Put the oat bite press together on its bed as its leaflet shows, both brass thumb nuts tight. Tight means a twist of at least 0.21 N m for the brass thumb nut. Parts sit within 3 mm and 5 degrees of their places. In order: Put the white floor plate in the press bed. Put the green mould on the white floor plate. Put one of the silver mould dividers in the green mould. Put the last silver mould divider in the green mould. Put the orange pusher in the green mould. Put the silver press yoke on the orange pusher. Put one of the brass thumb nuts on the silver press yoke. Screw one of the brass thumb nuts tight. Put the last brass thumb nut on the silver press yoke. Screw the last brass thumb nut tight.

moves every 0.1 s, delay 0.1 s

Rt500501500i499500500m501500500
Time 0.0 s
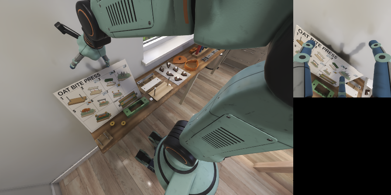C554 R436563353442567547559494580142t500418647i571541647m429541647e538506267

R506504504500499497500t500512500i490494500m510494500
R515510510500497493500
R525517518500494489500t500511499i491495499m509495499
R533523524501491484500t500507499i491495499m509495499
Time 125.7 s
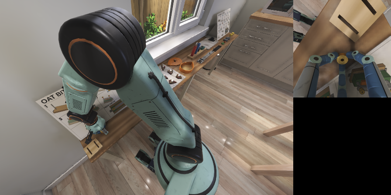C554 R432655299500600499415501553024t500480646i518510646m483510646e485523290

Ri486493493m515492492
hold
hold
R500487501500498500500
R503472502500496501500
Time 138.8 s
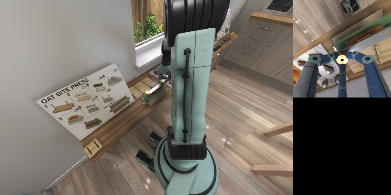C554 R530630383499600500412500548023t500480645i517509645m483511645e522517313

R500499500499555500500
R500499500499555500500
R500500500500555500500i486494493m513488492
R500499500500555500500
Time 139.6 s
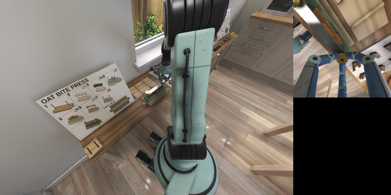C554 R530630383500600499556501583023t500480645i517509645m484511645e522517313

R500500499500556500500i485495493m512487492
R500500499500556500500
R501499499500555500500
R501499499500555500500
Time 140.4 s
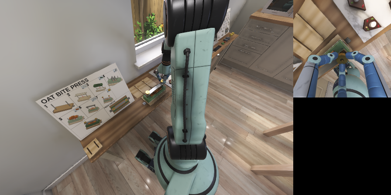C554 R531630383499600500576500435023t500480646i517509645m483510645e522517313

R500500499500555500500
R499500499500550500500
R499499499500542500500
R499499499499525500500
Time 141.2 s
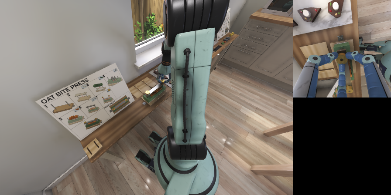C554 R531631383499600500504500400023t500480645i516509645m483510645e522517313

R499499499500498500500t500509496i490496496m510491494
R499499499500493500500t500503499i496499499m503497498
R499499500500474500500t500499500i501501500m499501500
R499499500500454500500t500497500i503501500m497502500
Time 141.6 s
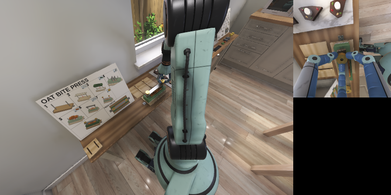C554 R530630383500600500522500402026t500478646i517510645m482510645e521517313

R499500499500446500500t500496500i504502500m496503500
R500500500500445500500
R501500500500445500500
R500500500500446500500t500499500i502500500
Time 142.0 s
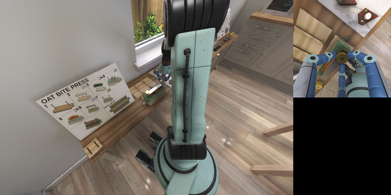C554 R530630383499600500587500450034t500475646i521512646m478513645e522517313

R500500500500446500500t500498500i502501500m498501500
R500500500500445500500i503502501m498501501
R500500500500445500500t500498501m498501501
R500500500500445500500
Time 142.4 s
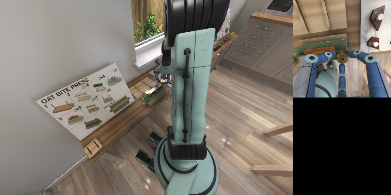C554 R530630383500600499595501531039t500473646i523513646m476514646e522517313

R500500500500446500500
R500500500500445500500
R500500500500445500500
R500500500500445500500
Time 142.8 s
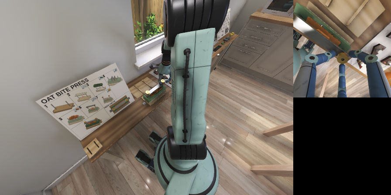C554 R530630383500600499542501591040t500472647i524514646m476514646e522517313

R500500500500445500500
R500500500500445500500
R500500500500445500500
R500500500500445500500
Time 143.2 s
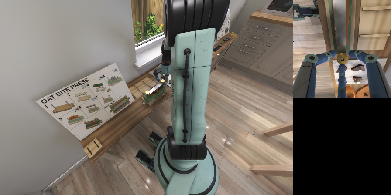C554 R530630383500600499461500592040t500472647i524514646m476514646e522517313

R500500500500445500500
R500500500500446500500
R500500500500445500500
R500500500500444500500
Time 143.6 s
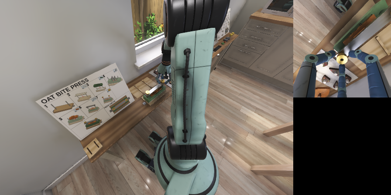C554 R530630383499600499406500533040t500472647i524514646m476514646e522517313

R500500500501444500500
R500500500501446500500
R500500500500445500500
R500500500500445499500
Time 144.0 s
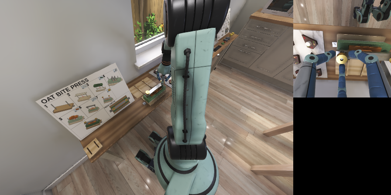C554 R530630383499600499412499452040t500472647i524514646m476514646e522517313

R500500500500445500500
R500500500500449500500
R500500500501468500500
R500500500
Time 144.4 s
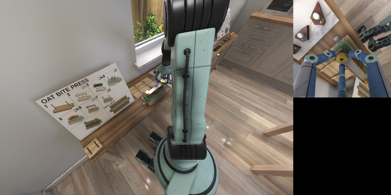C554 R530630383499600500463499407040t500472647i524514646m476514646e522517313

R500500500500499500500
hold
Rt500507500i495497500m505498500
R500500500500502500500t500513500i490494500m510494500
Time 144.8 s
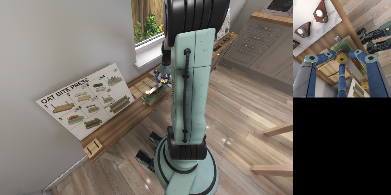C554 R530630383499600500464499407038t500473647i523513647m476513646e522517313

R500500500500504500500i490494500m510494500
R500500500500506500500t500503498i496498498m504497498
R500500499500511500500t500507495i492495494m509495494
R500501499500528500500t500513492i485491490m515491490
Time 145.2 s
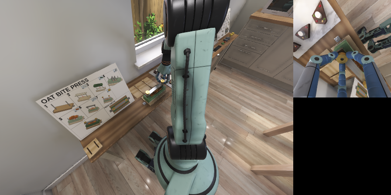C554 R530630383499600500454500411025t500479647i518510646m482510646e522517313

R500500500500546500500t500515493i484491491m516491491
R500499500499553500500i485492492m515491492
R500499499499555500500t500513494
R500499499500555500500
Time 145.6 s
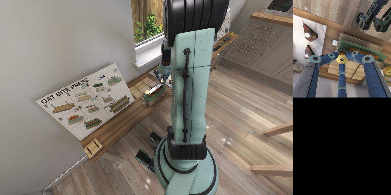C554 R530631383500600499406499467023t500480646i517510645m483510645e521517313

R500499499500555500500
R500499499500556501500
R500499499500555501500
R500499499500554500500
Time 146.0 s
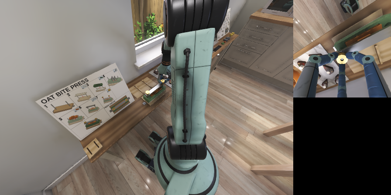C554 R530631383499600500412499547023t500480646i517510645m483510645e522517313

R500499499499555500500
R500499499500556500500
R500499499500555500500
R500499499500555501500
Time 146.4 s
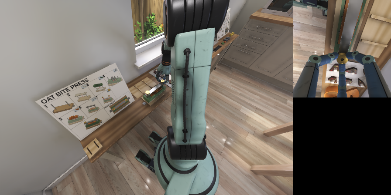C554 R531631383500600500476500597023t500481646i517510645m483510645e522517313

R500499500500556501500
R500499500500555500500
R500499500500555500500
R500499500500555500500
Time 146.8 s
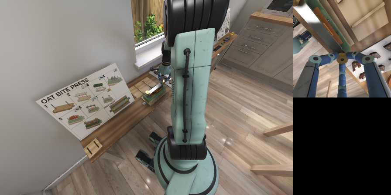C554 R531631383500600500556500583023t500481646i517510645m483510645e522517313

R500499500500556500500
R500499500500555501500
R500499500500555501500
R500499500500555500500
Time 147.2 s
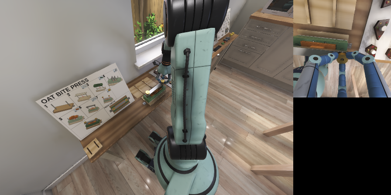C554 R530631383499600500599501513023t500481646i517510645m483510645e522517313

R500499500500554500500
R500499500500555500500i485491492m514490492
R500499500500556500500
R500499500500555500500
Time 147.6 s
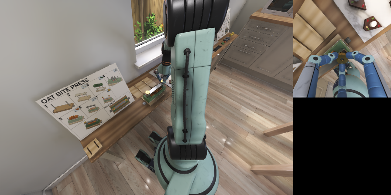C554 R530631383499600500577500436023t500480646i517509645m483510645e522517313

R500499500500555500500
R500499500500550500500
R500499499500543500500
R500499499500526500500
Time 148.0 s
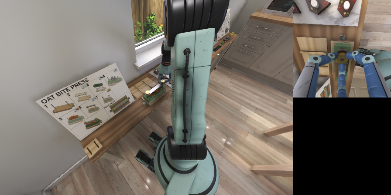C554 R530631383500600500513500401023t500480646i517509645m483509645e522517313

R501499500500509500500
hold
hold
R500499499500498500500t500510496i489493494m511493494
